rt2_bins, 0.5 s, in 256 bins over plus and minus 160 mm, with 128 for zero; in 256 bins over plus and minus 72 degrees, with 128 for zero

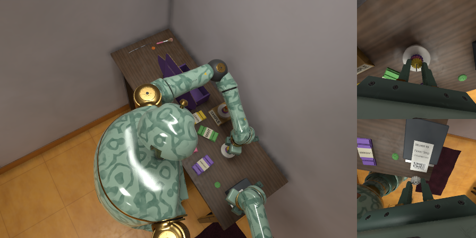R 362 -178 160, 0 0 -100, 71 -71 0, 23. L 452 84 49, 0 0 -100, -34 -94 0, 28. Base. Camera 39 -197 1200, 15 38 -91, 98 -19 8

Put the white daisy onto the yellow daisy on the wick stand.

0 128 128 128 128 128 128 215 128 129 127 128 128 128 160 128 128 128
